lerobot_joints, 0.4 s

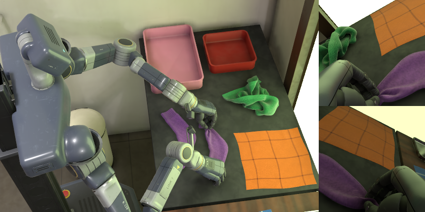R joints 64 53 -90 109 23 -80 71, 498 -239 15, 7 14 -99, 89 -46 0, 0, tips 18 44 121, 21 59 125, 4 55 124, -12 53 121, -27 55 110. L joints 15 66 -85 81 35 -67 69, 563 -36 16, -1 -15 -99, -100 9 -1, 0, tips 17 -43 121, 21 -57 125, 5 -55 124, -12 -52 121, -28 -53 110. Torso joints 466. Base. Camera 110 -959 1429, 17 60 -78, 94 -33 -5
{"right_j1.pos": 64.1, "right_j2.pos": 52.9, "right_j3.pos": -89.8, "right_j4.pos": 109.5, "right_j5.pos": 22.9, "right_j6.pos": -80.3, "right_j7.pos": 71.3, "right_grip.pos": 0, "right_thumb_x.pos": 17.6, "right_thumb_y.pos": 44.3, "right_thumb_z.pos": 120.7, "right_index_x.pos": 21.2, "right_index_y.pos": 58.6, "right_index_z.pos": 124.8, "right_middle_x.pos": 4.3, "right_middle_y.pos": 55.1, "right_middle_z.pos": 123.6, "right_ring_x.pos": -12.0, "right_ring_y.pos": 53.4, "right_ring_z.pos": 121.2, "right_little_x.pos": -27.3, "right_little_y.pos": 55.1, "right_little_z.pos": 109.7, "left_j1.pos": 14.8, "left_j2.pos": 66.2, "left_j3.pos": -84.6, "left_j4.pos": 80.9, "left_j5.pos": 35.4, "left_j6.pos": -66.7, "left_j7.pos": 68.7, "left_grip.pos": 0, "left_thumb_x.pos": 16.7, "left_thumb_y.pos": -43.2, "left_thumb_z.pos": 121.1, "left_index_x.pos": 20.5, "left_index_y.pos": -57.2, "left_index_z.pos": 125.5, "left_middle_x.pos": 4.7, "left_middle_y.pos": -55.1, "left_middle_z.pos": 124.2, "left_ring_x.pos": -12.2, "left_ring_y.pos": -51.6, "left_ring_z.pos": 121.3, "left_little_x.pos": -27.8, "left_little_y.pos": -53.5, "left_little_z.pos": 109.7, "t1.pos": 466.1, "forward.pos": 0.0, "left.pos": 0.0, "turn_left.pos": 0.0}

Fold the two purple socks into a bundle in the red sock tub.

{"right_j1.pos": 61.9, "right_j2.pos": 56.1, "right_j3.pos": -85.7, "right_j4.pos": 111.4, "right_j5.pos": 27.0, "right_j6.pos": -84.5, "right_j7.pos": 71.4, "right_grip.pos": 0, "right_thumb_x.pos": 18.7, "right_thumb_y.pos": 62.8, "right_thumb_z.pos": 111.9, "right_index_x.pos": 20.1, "right_index_y.pos": 41.5, "right_index_z.pos": 118.7, "right_middle_x.pos": 5.0, "right_middle_y.pos": 47.4, "right_middle_z.pos": 120.7, "right_ring_x.pos": -12.1, "right_ring_y.pos": 51.7, "right_ring_z.pos": 121.2, "right_little_x.pos": -27.4, "right_little_y.pos": 54.1, "right_little_z.pos": 109.7, "left_j1.pos": 15.1, "left_j2.pos": 69.3, "left_j3.pos": -82.7, "left_j4.pos": 82.7, "left_j5.pos": 38.6, "left_j6.pos": -69.6, "left_j7.pos": 67.8, "left_grip.pos": 0, "left_thumb_x.pos": 18.3, "left_thumb_y.pos": -61.4, "left_thumb_z.pos": 113.6, "left_index_x.pos": 20.0, "left_index_y.pos": -40.6, "left_index_z.pos": 119.7, "left_middle_x.pos": 4.3, "left_middle_y.pos": -47.9, "left_middle_z.pos": 121.7, "left_ring_x.pos": -12.2, "left_ring_y.pos": -49.4, "left_ring_z.pos": 121.3, "left_little_x.pos": -28.0, "left_little_y.pos": -51.2, "left_little_z.pos": 109.7, "t1.pos": 466.5, "forward.pos": 0.0, "left.pos": -0.2, "turn_left.pos": 0.0}
